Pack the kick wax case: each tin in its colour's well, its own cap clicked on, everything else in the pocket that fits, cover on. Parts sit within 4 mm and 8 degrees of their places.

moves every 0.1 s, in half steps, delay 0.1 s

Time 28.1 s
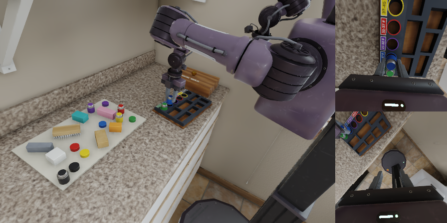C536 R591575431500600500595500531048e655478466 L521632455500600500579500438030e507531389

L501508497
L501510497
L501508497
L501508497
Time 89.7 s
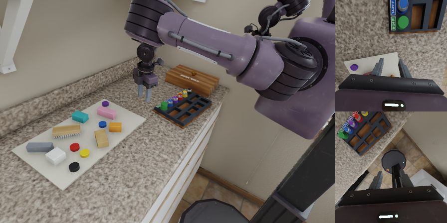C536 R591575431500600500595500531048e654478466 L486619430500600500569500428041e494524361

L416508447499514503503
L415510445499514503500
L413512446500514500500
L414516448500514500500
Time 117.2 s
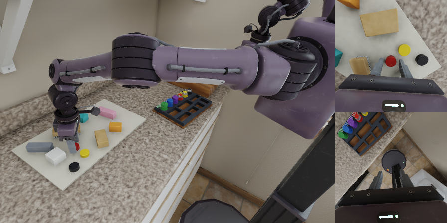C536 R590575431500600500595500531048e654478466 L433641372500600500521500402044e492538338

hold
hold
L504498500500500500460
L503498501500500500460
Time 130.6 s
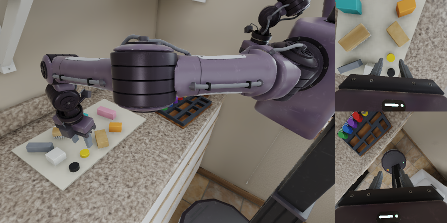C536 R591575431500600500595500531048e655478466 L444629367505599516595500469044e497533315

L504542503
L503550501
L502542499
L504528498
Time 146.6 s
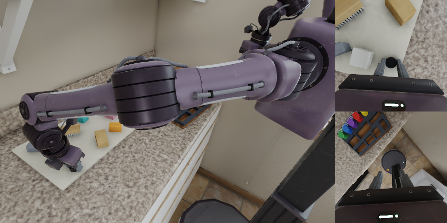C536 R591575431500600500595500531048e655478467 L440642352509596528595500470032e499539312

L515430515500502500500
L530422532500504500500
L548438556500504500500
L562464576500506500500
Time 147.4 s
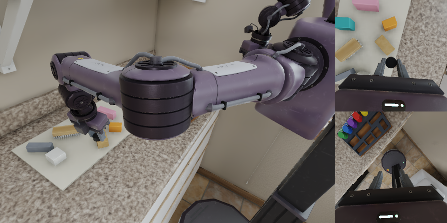C536 R591575431500600500595500531048e655478467 L457624373510596527593500464032e502536305

L570498585500508500500
L570496585500506500500
L570500585500506500500
L568498586502506499500
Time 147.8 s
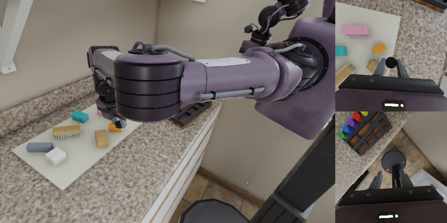C536 R591575431500600500595500531048e654478467 L472624392511596526592500460032e498534312

L570498585502506499500e479490563
L569498584500506500500
L567496585500508500500
L569498584500506500500
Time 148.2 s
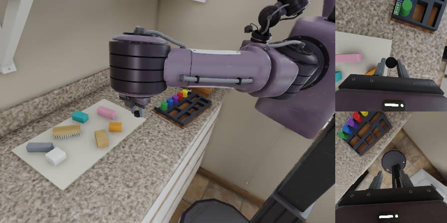C536 R591575431500600500595500531048e654477467 L487624412513596526590500456032e494532325

L568496586503506501500
L570498585502506499500e493496585
L567498585500506500500
L567498585501506502500
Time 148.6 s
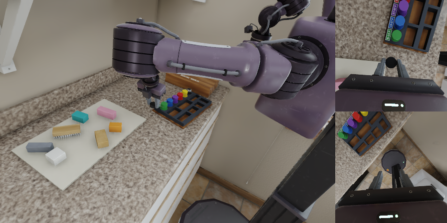C536 R591575431500600500595500531048e654477467 L502624431515596525587500451032e491532343

L570498585501506502500
L570498585500506500500
L569498584500506500500e525502595
L569498584500506500500e535500597
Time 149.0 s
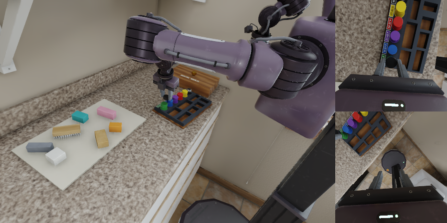C536 R591575431500600500595500531048e654477467 L517624450515596524585500447032e494534364

L566496583500506500500e539506592
L566496583503508501500e548504588
L568500582503508501500
L566500583500506500500
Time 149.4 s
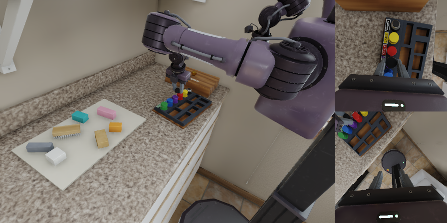C536 R591576432500600500595500531048e655478466 L532624470517596523582500442032e503534384

L565504581500504500500
L562510576503504501500
L543520552
L523526526
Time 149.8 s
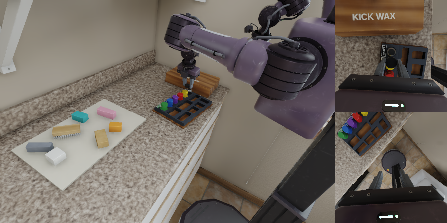C536 R591575432500600500595500531048e655478466 L546625488518596523579500439032e519537402

L506516508
L499504498500502500500
hold
hold
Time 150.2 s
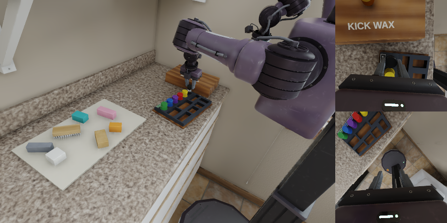C536 R591575432500600500595500531048e654478466 L549629492518596523579500438032e524540406

hold
hold
hold
L499500494
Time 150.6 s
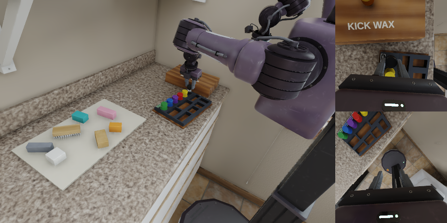C536 R591576432500600500595500531048e655478466 L549629492518596523579500438032e524540406

L496500493
hold
hold
hold
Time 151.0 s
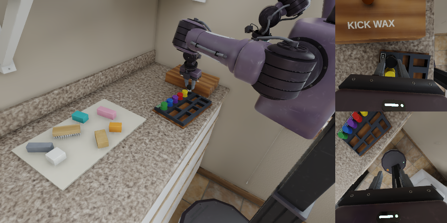C536 R591575432500600500595500531048e655478466 L549630492518596523579500438032e523540406

L501500497
L500504496
L500508496
L500508496
L501506497
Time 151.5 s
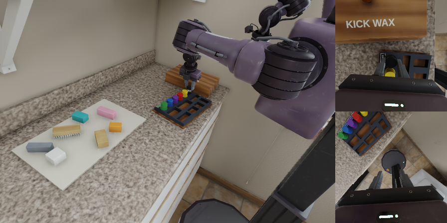C536 R591575432500600500595500531048e655478466 L549631492518596523579500438032e524541406

L501506497
L500508496
L500508496
L500508496
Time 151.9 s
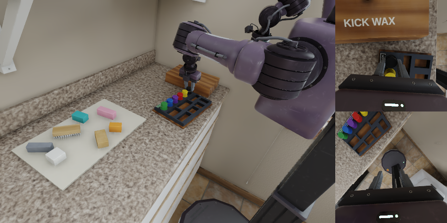C536 R591575432500600500595500531048e655478466 L549633492518596523579500438032e524542406

L501508497
L500510496
L500514496
L500518496
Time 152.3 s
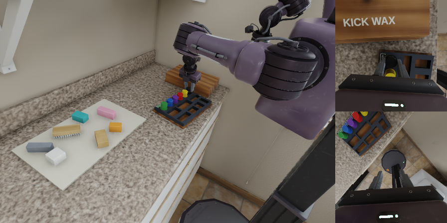C536 R591575431500600500595500531048e655478466 L549633492518596523579500438032e524542406

hold
L500514496
L500510496
L500506496
L500502496
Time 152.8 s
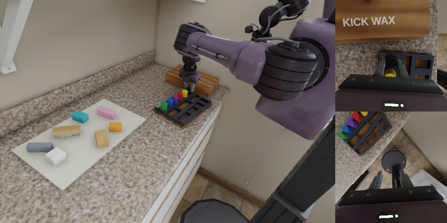C536 R591576431500600500595500531048e654478466 L549634492518595523579500438032e524543406

L500498496
hold
hold
L500498496500498500510
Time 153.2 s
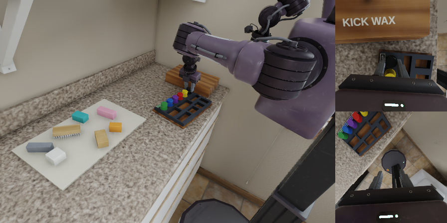C536 R591576432500600500595500531048e655478466 L549634492518596523579500438032e524542406

L500498496500500500507e506492503
Le506494503
hold
hold
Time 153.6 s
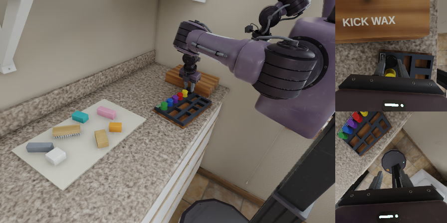C536 R591575432500600500595500531048e654478466 L549634492518596523579500438032e524541406

hold
hold
hold
hold
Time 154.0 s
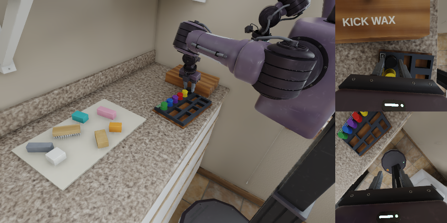C536 R591575432500600500595500531048e654478466 L549634492518596523579500438039e524541406

hold
L500478496
L495458491
L473452467500506500500
L448458439498512501503
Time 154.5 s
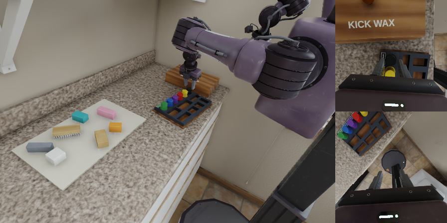C536 R591575432500600500595500531048e654478466 L548628491518596523578500438039e523539405

L431472423496518502500
L427488416496524502500e451476445
L427498416497526504500e455478444
L427500416496526505500e461478446
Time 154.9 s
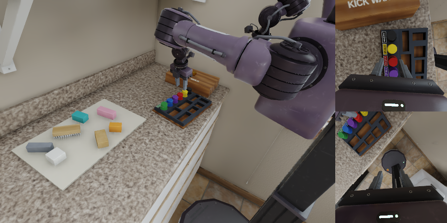C536 R591576431500600500595500531048e654478466 L532623474519596518568500426042e509533393

L428500418496526505500e466482448
L428498418496526505503e471482450
L428498418496526505500e477478451
L428500418497524504500
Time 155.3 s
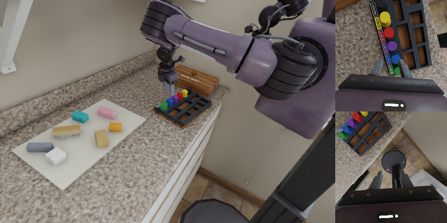C536 R591576431500600500595500531048e654478466 L516623456519598511551500414045e501528380

L428500418497524504500
L426498419497526506500
L426498419497526506500
L429498420498526505503
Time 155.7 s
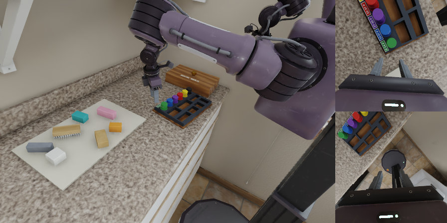C536 R591575431500600500595500531048e655478466 L499623438517598506534500406045e496524367

L429500420498526505500
L429500420498524505505e489506454
L427498421498524505500e490512455
L429500420498526505500e493512456
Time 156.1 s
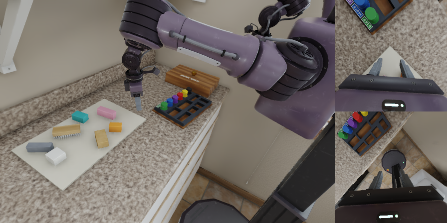C536 R591575431500600500595500531048e655478466 L482623421514599502515500401050e493523355

L429498420499526507500e496510457
L427498421499526507500e498502467
L428498423498526505500e499504469
L429498424501526506503e499508473
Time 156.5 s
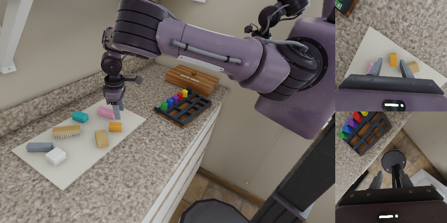C536 R591575431500600500595500531048e654478466 L465623403510600500494500400050e492524344

L430500422501526506500e500506475
L427496421501526506505e501506479
L429496420501526506500e500510487
L430498422501526506506e499518489
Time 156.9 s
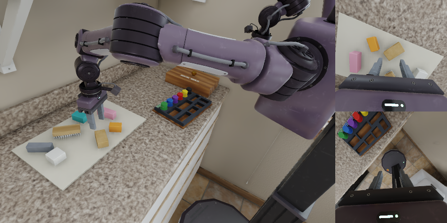C536 R591575431500600500595500531048e654478466 L448623385506600499475501403053e492526337

L429498424501524506500
L431500423501524506500
L431506423501524506500e497524515
L434512431503522505500e496532527
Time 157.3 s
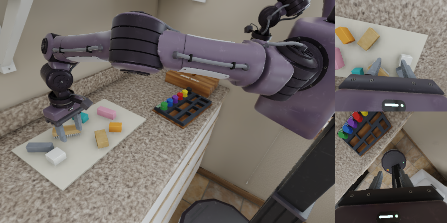C536 R591575431500600500595500531048e654478467 L431624368502600499457500410056e492528334

L456522451502514504500e496536531
L480526474499506503500e497536529
L494518489
hold
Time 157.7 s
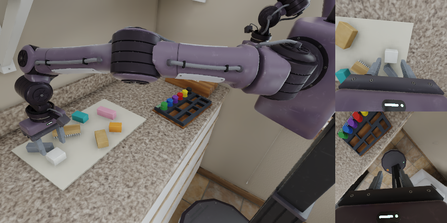C536 R590576431500600500595500531048e655478467 L422629359500600500449500414056e491535339

hold
hold
hold
hold
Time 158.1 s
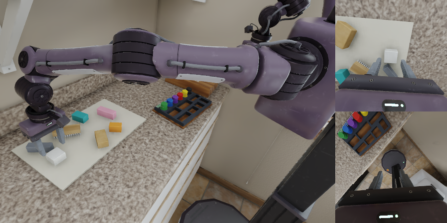C536 R591575431500600500595500531048e655478467 L422629359500600500449500414056e491536339

hold
hold
hold
hold
L507498501
